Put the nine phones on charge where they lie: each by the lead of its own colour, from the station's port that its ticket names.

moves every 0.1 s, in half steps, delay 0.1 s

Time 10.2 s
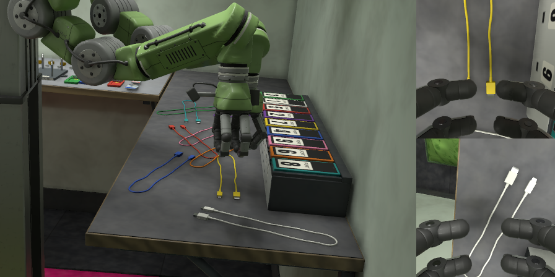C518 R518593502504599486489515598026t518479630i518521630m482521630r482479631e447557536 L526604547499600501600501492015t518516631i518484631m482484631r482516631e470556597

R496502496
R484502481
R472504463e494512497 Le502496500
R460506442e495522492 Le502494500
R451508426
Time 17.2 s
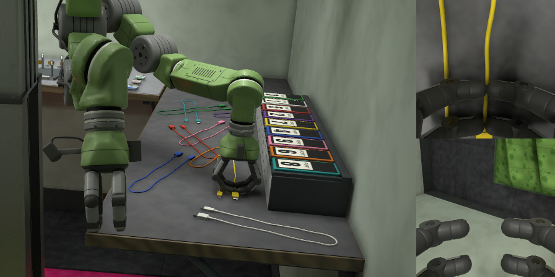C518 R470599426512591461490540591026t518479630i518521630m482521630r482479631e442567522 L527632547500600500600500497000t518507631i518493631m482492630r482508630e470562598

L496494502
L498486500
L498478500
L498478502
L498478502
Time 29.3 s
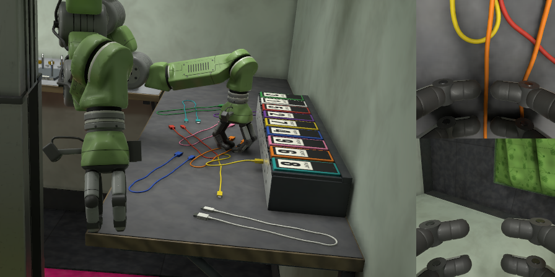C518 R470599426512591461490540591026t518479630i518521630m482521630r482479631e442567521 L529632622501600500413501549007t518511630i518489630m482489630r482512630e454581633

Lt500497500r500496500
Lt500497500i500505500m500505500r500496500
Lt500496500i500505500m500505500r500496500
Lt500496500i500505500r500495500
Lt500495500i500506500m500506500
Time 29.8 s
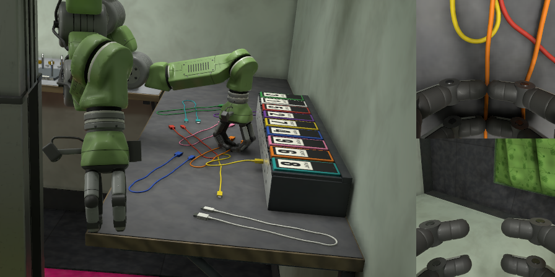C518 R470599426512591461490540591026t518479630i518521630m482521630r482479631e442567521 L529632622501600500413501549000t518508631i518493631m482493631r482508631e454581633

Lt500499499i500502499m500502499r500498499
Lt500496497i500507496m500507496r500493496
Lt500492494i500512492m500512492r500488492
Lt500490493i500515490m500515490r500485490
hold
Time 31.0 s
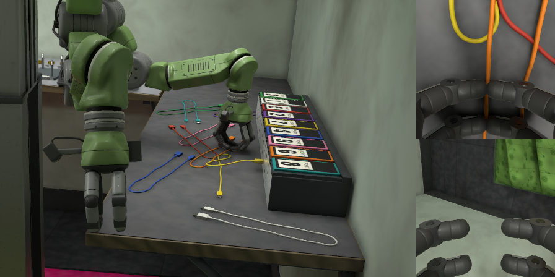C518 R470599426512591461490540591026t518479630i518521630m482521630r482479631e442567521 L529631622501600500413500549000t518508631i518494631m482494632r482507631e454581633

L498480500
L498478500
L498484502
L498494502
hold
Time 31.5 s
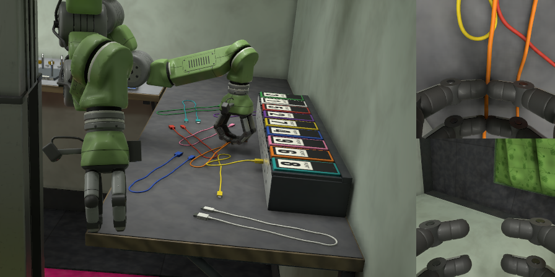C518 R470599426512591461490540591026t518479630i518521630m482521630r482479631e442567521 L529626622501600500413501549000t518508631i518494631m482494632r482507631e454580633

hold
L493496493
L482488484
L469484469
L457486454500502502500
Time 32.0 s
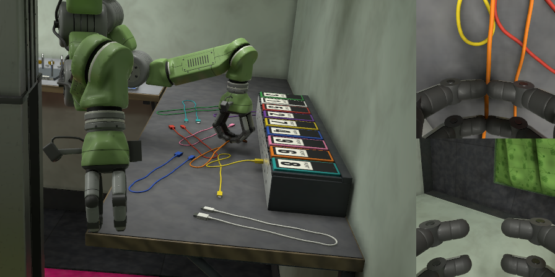C518 R470599426512591461490540591026t518479630i518521630m482521630r482479631e442567521 L528624620501600500413501549000t518508631i518494631m482494632r482507631e453580633

L446488441500504502500
L439490432500506500500
L436494426500506500500
L438496424498506500500
L448500419498506502500
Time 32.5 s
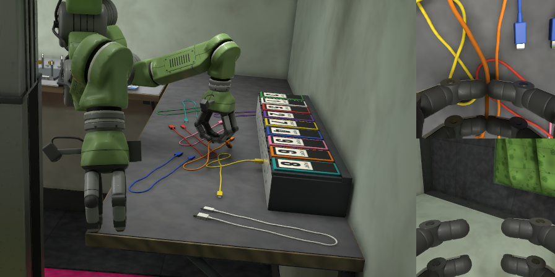C518 R470599426512591461490540591026t518479630i518521630m482521630r482479631e442567521 L513620603501600501415500552000t518508631i518494631m482494632r482507631e445581630

L459502412498506502500
L469504407498506500500
L474506404498506500500
L478506402498508500500
L480506401498508500500
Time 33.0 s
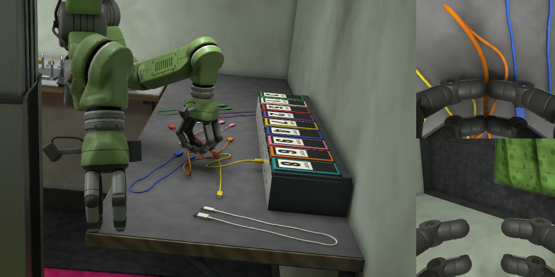C518 R470599426512591461490540591026t518479630i518521630m482521630r482479631e442567521 L503620579500600500418500557000t518508631i518493631m482494632r482507631e444581623

L478506402498506500500
L478504404498506500500
L478504404498506500500
L481506405498506500500
L481510413498506500500
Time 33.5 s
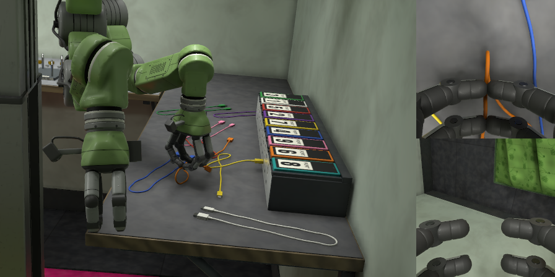C518 R470599426512591461490541591026t518479630i518521630m482521630r482479631e442567522 L497622552500600501421499562000t518508631i518494631m482494632r482507631e449578609

L485516427498506500500
L489524445
L492530459496502498500
L493532471
L494528478
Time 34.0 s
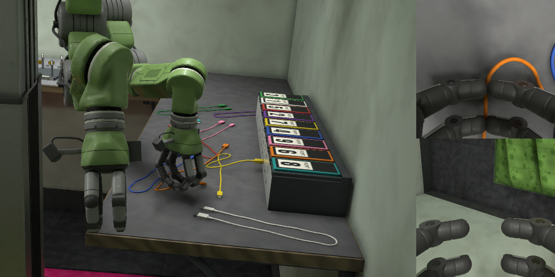C518 R470599426512591461490540591026t518479630i518521630m482521630r482479631e442567522 L493627533500600501424499565000t518508631i518494631m482494632r482507631e452572597

L497522486
L499514492
hold
L498504502
L498502502500500500500
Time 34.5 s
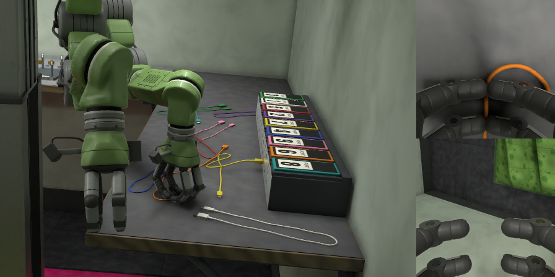C518 R470599426512591461490540591026t518479630i518521630m482521630r482479631e442567522 L492631529500600500424500565000t518508631i518494631m482494632r482507631e452571595

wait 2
Lr500486491
Lt500496496i500508494m500508494r500492494
L500500502t500506499i500495498m500495498r500504498
Lt500513500i500487499m500486499r500513499
Lt500514501i500484500m500484500r500514500
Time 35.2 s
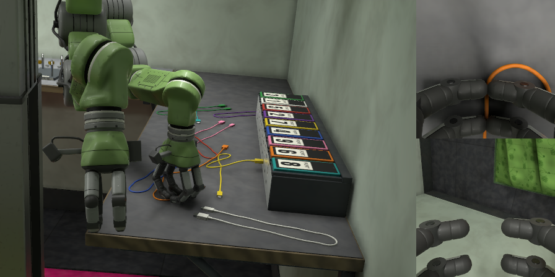C518 R470599426512591461490540591026t518479630i518521630m482521630r482479631e442567522 L492631529500600500424500565000t518509630i518494630m482494631r482508631e452571595

Lt500509501i500488501
Lm500495500r500505500
Lt500500499i500499500
hold
hold
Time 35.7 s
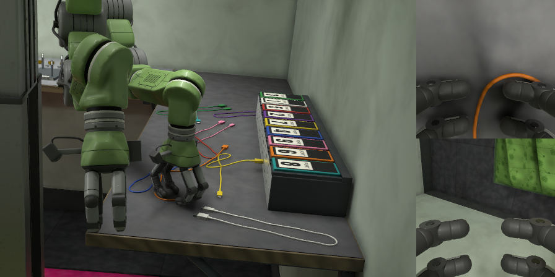C518 R470599426512591461490540591026t518479630i518521630m482521630r482479631e442567522 L493631529500600500424500565027t518522631i518479631m482479631r482521630e452571595

hold
L498500500
L498498500
L498492502
L498482502
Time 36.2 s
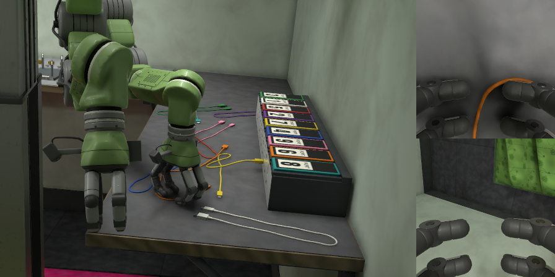C518 R470599426512591461490540591026t518479630i518521630m482521630r482479631e442567522 L493631529500600500424500565026t518521630i518479631m482479630r482521630e452571595

L498470504
L501458508
L506450523500498500500
L512450543500494500500
L519462568500490500500
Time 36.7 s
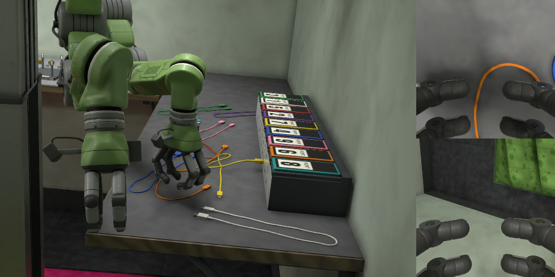C518 R470599426512591461490540591026t518479630i518521630m482521630r482479631e442567522 L493621531500600499424501565026t518521630i518479631m482479630r482521630e452571596

L527476586502488500500
L530490598502486500500
L532498601502486502500
L532504603502486502500
L532504601502486500500
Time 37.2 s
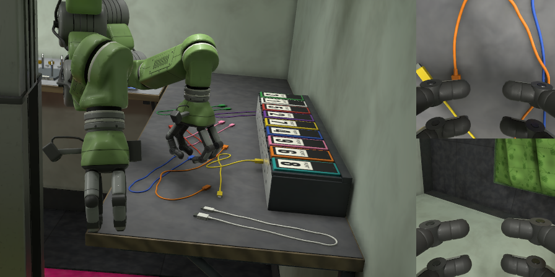C518 R470599427512591461490540591026t518479630i518521630m482521630r482479631e442567522 L501615554500600499417501556026t518521630i518479631m482479630r482521630e451576609

L532504603502486500500
L532504603502486500500
L532504603502486500500
L532504601502486500500
L532506601502486500500
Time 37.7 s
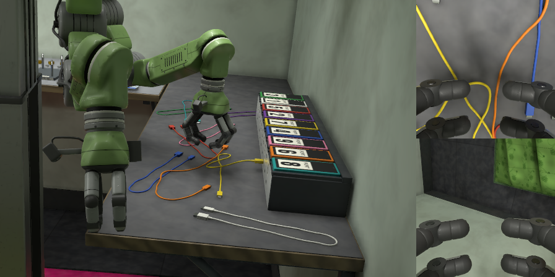C518 R470599426512591461490540591026t518479630i518521630m482521630r482479631e442567521 L510615581500600499411500545026t518521630i518479631m482479630r482521630e449579622

L532510599502488500500
L530520598502488500500
L527528590502488500500
L521532574502490500500
L517530555502492498500
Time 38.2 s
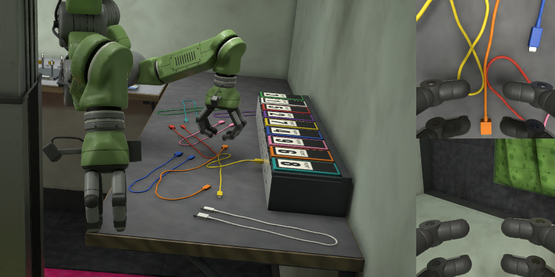C518 R470599426512591461490540591026t518479630i518521630m482521630r482479631e442567521 L519618608499600499406500534026t518521630i518479631m482479630r482521630e449581630

L509520529
hold
hold
L498502500500500500500
L498504502
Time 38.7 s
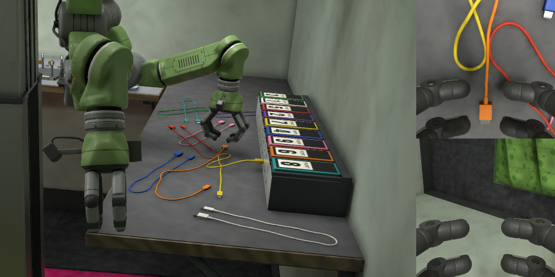C518 R470599426512591461490540591026t518479630i518521630m482521630r482479631e442567521 L521622615500600500405500530026t518521630i518479631m482479630r482521630e449582632

L501510510
L504518518
L504526524
L505530526
L502528518
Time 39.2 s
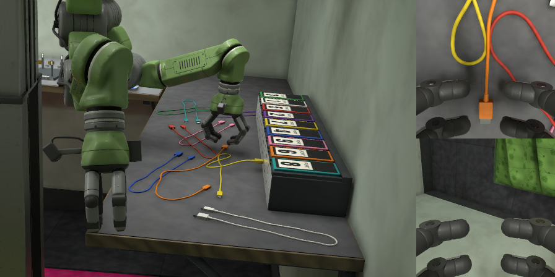C518 R470599426512591461490540591026t518479630i518521630m482521630r482479631e442567521 L522626618500600500405500530026t518521630i518479631m482479630r482521630e449582633

L501526510
L498522504
L498516496
L495510488
L492504483
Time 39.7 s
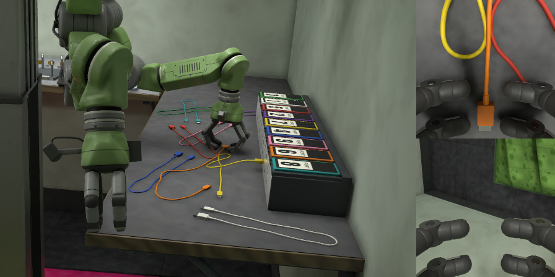C518 R470599426512591461490540591026t518479630i518521630m482521630r482479631e442567521 L523632620500600500405500530026t518521630i518479631m482479630r482521630e448583633

L490502479
L490502479
L492504485
L495504490498500500500
L498504496
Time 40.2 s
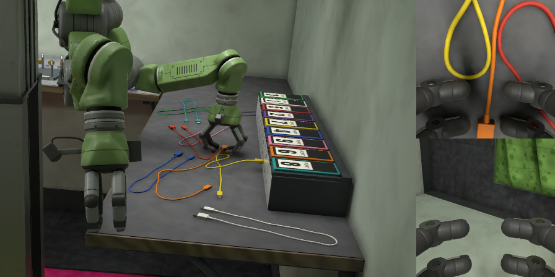C518 R470599426512591461490540591026t518479630i518521630m482521630r482479631e442567521 L521632615500600500405500530026t518521630i518479630m482479630r482521630e447583632

Lt500500501
Lm500500501r500500501
Li500499501
Lt500499501
L496504500m500499501
L494504499t500499500
L494504497
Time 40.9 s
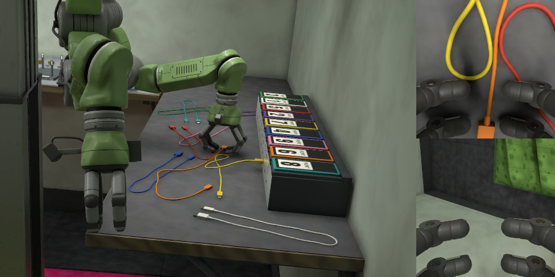C518 R470599426512591461490540591026t518479630i518521630m482521630r482479631e442567521 L521632614500600499405500530026t518520631i518479631m482479631r482521631e447583632

L491506495
Lt500501500
hold
Li500501499
hold
Lt500497500i500503500m500503500r500497500
Lt500495500i500505500m500505500r500495500
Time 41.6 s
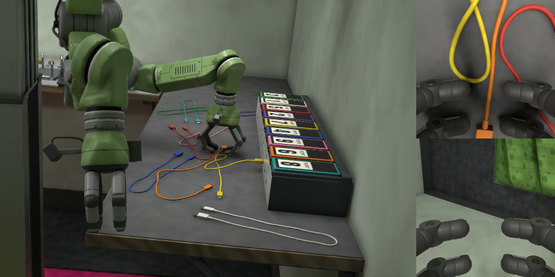C518 R470599426512591461490540591026t518479630i518521630m482521630r482479631e442567521 L520632613500600499405500530026t518521631i518479630m482479631r482521631e446584632

hold
Lt500496500i500505500m500505500r500495500
Li500505500m500505500r500495500
Lt500498500i500505500m500505500r500495500
Lt500497500i500505500m500505500r500495500
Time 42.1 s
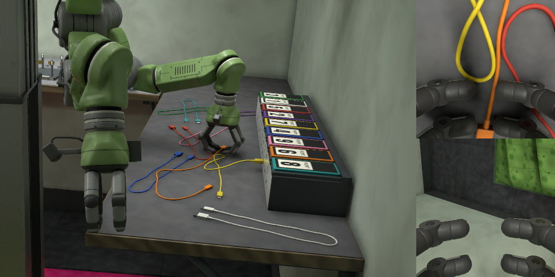C518 R470599426512591461490540591026t518479630i518521630m482521630r482479631e442567521 L520632613500600499405500530015t518515631i518485631m482486630r482514630e446584632

Lt500496500i500505500m500499500r500500501
Lt500496500i500505500m500499500r500501500
Lt500496500i500505500
Lt500496500i500506500
Lt500495499
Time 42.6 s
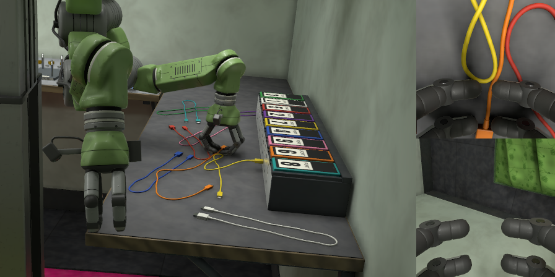C518 R470599426512591461490540591026t518479630i518521630m482521630r482479631e442567521 L520632613500600499405500530008t518512631i518489631m482486631r482513631e446584632

Lt500495499i500506499
Lt500496500i500506500
Lt500496500
Lt500496500i500506500
Lt500500499i500502499m500501500r500499500
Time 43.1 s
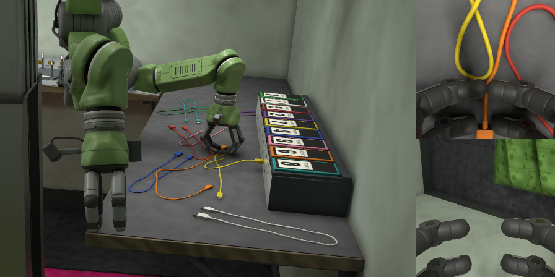C518 R470599426512591461490540591026t518479630i518521630m482521630r482479631e442567521 L520632613500600499405500530000t518508632i518493632m482486631r482514630e446584632

Lt500497497i500507496m500506498r500494498
Lt500493495i500512492m500511495r500489495
Lt500491494i500514491m500513493r500487493
hold
Lt500493496i500512493m500505497r500495497
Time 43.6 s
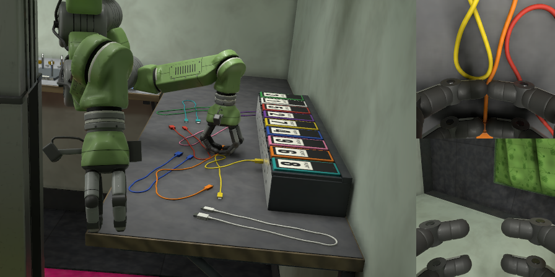C518 R470599426512591461490540591026t518479630i518521630m482521630r482479631e442567521 L520632613500600499405500530000t518508631i518494631m482492628r482508628e446584632

Lt500496498i500508496m500501500r500499500
L496504502
L496502502
L498496502
L498490502
L498484502
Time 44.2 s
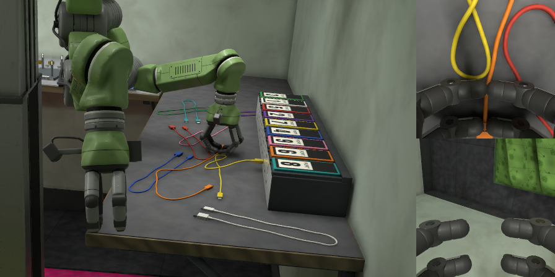C518 R470599426512591461490540591026t518479630i518521630m482521630r482479631e442567521 L520631613500600499405500530000t518508631i518494631m482491629r482509629e446584632

L498480502
L498478502
L498482500
L500490500
hold
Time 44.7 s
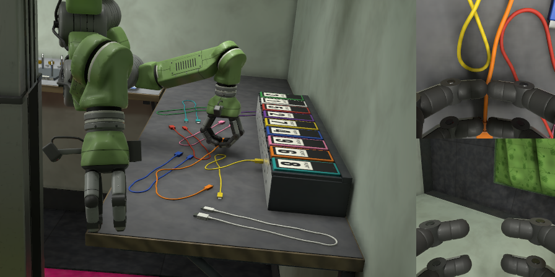C518 R470599426512591461490540591026t518479630i518521630m482521630r482479631e442567521 L520626613500600499405500530000t518508631i518494631m482491629r482509629e447583632

hold
L498502502
L498500502500502500500
L498498498502514500500
L499496494502530498500
L501492490502546498500
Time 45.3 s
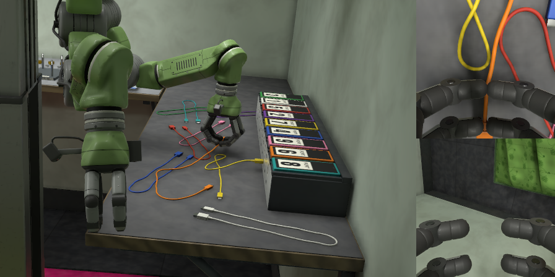C518 R470599426512591461490540591026t518479630i518521630m482521630r482479631e442567521 L520625613500600500406500534000t518508631i518494631m482491629r482509629e448582632

L501490488502558498500
L501490488504562498500
L501490488504562498500
L501492488502562498500
L503496488502562498500
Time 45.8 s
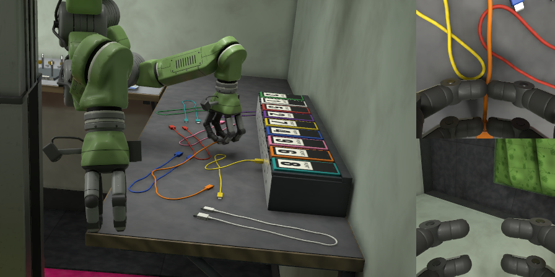C518 R470599426512591461490540591026t518479630i518521630m482521630r482479631e442567521 L521622609502600502436500577000t518508631i518494631m482491629r482509629e448581630

L503500486502564496500
L502504484502564496500
L506510483500558496500
L513514485500548496500
L523520488500532498500
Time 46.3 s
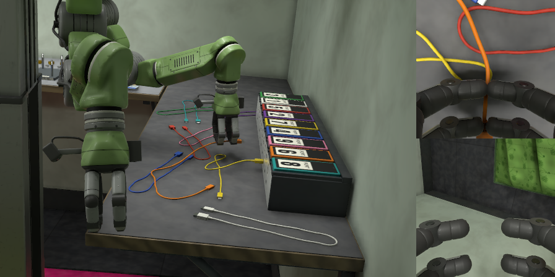C518 R470599426512591461490540591026t518479630i518521630m482521630r482479631e442567521 L522622605506600501489500599000t518508631i518494631m482491629r482509629e448580630

L531524489500518498500
L531518493
L524510498
L510504501
L502502502
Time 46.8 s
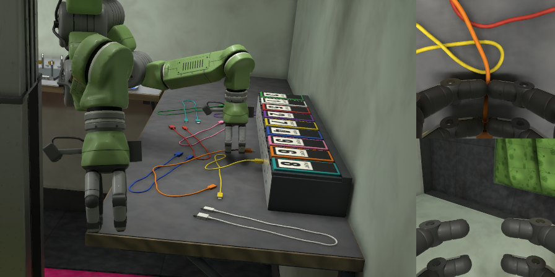C518 R470599426512591461490540591026t518479630i518521630m482521630r482479631e442567521 L530627602507600500505500600000t518508631i518494631m482491629r482509629e454579628

hold
hold
hold
L504502502500502500500
L510500501
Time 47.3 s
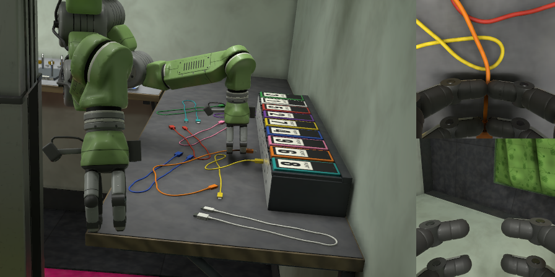C518 R470599426512591461490540591026t518479630i518521630m482521630r482479631e442567521 L530627602508600500505500600000t518508631i518494631m482491629r482509629e454579628

L512500501
L510502501
L508502501
L506502501
L508500501
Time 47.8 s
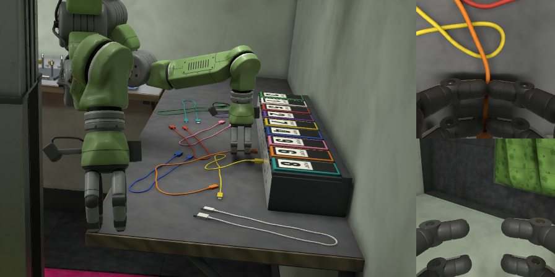C518 R470599426512591461490540591026t518479630i518521630m482521630r482479631e442567521 L533627602507600500506500600000t518508631i518494631m482491629r482509629e457578627

L510500501
L514500501
L518500500
L520500500
L520500500
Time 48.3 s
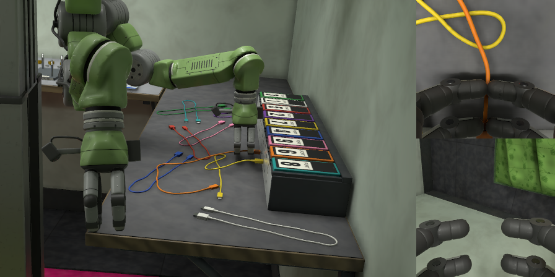C518 R470599426512591461491540591026t518479630i518521630m482521630r482479631e442567521 L535627602507600500506500600000t518508631i518494631m482491629r482508629e459577626

hold
L514500503
L500502502
L490502503
hold
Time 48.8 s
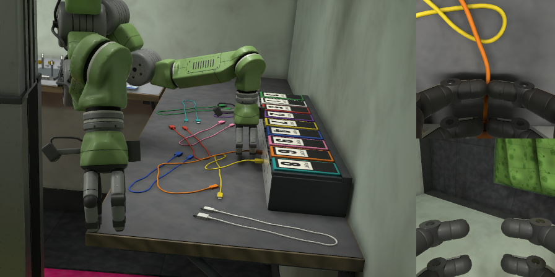C518 R470599426512591461490540591026t518479630i518521630m482521630r482479631e442567521 L536627602508600500506500600000t518508631i518494631m482491629r482508629e460577626

L492502501
Lt500495497i500509495m500503498r500498498
Lt500494497i500510495r500497498
Lm500504498
Lt500499497i500504496m500500499r500500499
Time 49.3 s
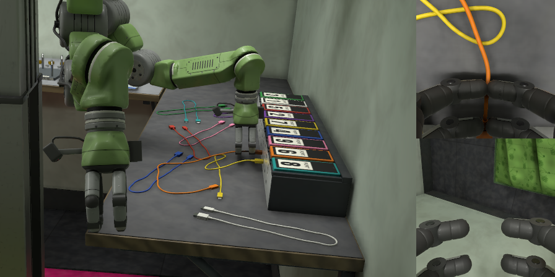C518 R470599426512591461490540591026t518479630i518521630m482521630r482479631e442567521 L536627602508600500506499600000t518508631i518494632m482491629r482508629e459577626

Lt500507499i500493498m500493501r500507501
Lt500512500i500486499m500488502r500512502
Lt500512501i500484501
Li500489501
Li500495500
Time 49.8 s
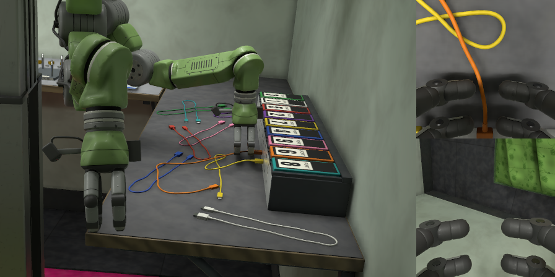C518 R470599426512591461490540591026t518479630i518521630m482521630r482479631e442567521 L535627602508600500506500600022t518519631i518481631m482481631r482519630e459578626

Li500499500r500502500
Lm500499500r500501500
hold
hold
L496496502
L494492503
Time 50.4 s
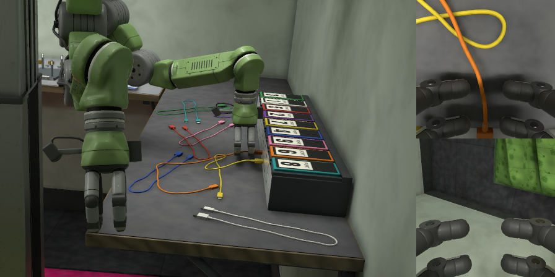C518 R470599426512591461490540591026t518479630i518521630m482521630r482479631e442567521 L535627602508600500506500600026t518521631i518479631m482479631r482521631e459578626

L488480501
L480466500
L465454493498498504500
L448456487499494510500
L440470484499480512500
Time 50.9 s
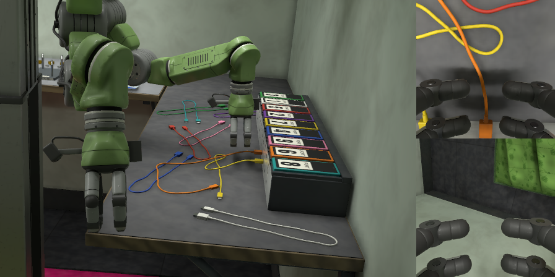C518 R470599426512591461490540591026t518479630i518521630m482521630r482479631e442567521 L531619601507600499505500600026t518521631i518479631m482479631r482521631e456577627

L438486480499466510500
L444500481501452506500
L448506483500444504500e470504503
L450508485500440502500
L450506485498440502500
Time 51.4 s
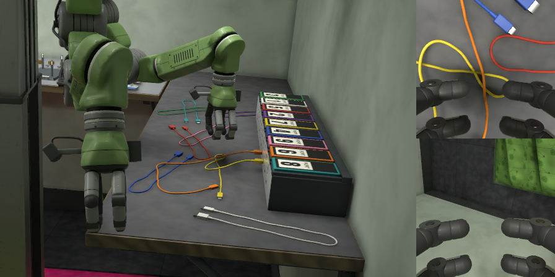C518 R470599426512591461490540591026t518479630i518521630m482521630r482479631e442567522 L516615596500600500471500596026t518521631i518479631m482479631r482521631e449578627

L450512485498440502500
L450518485500440500500
L450526485500440500500
L452530487500442500500
L461528488500450502500
